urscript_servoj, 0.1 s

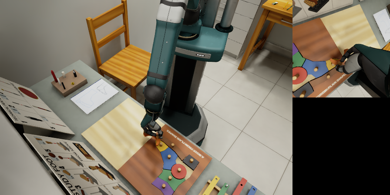R joints -2 43 106 32 96, 552 49 76, 4 60 -80, -5 -80 -60, 0, tips 17 40 123, 18 62 108, 6 43 74. Torso joints 629. Base. Camera 975 164 814, -61 -25 -75, -38 93 0
servoj([-0.0331, 0.7523, 1.8423, 0.5511, 1.6687])
rq_move(255)
set_thumb([0.017, 0.040, 0.123])
set_index([0.018, 0.062, 0.108])
set_middle([0.006, 0.043, 0.074])
set_torso([0.629])
set_base([0.000, 0.000, 0.0000])

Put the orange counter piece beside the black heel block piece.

servoj([-0.1291, 0.7927, 1.7532, 0.6082, 1.8781])
rq_move(254)
set_thumb([0.018, 0.043, 0.122])
set_index([0.018, 0.060, 0.108])
set_middle([0.006, 0.044, 0.075])
set_base([0.000, 0.000, -0.0002])
